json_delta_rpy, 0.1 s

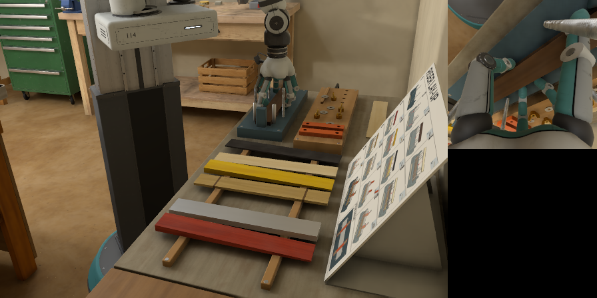R 278 353 14, 0 1 -100, 73 68 1, 49, tips 0 -34 146, 101 -34 139, 19 26 146, -18 26 146, -91 -32 143. Camera 1382 -328 491, -82 37 -44, 43 90 -5

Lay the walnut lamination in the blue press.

{"arm": {"grip": 0.43, "thumb": {"thumb_x": 0.0, "thumb_y": -1.7, "thumb_z": -0.1}, "index": {"index_x": 3.3, "index_y": -1.1, "index_z": -2.6}, "middle": {"middle_x": 1.1, "middle_y": 1.7, "middle_z": -0.1}, "ring": {"ring_x": -1.3, "ring_y": 1.2, "ring_z": -0.1}, "little": {"little_x": -5.3, "little_y": -1.0, "little_z": -3.7}}}
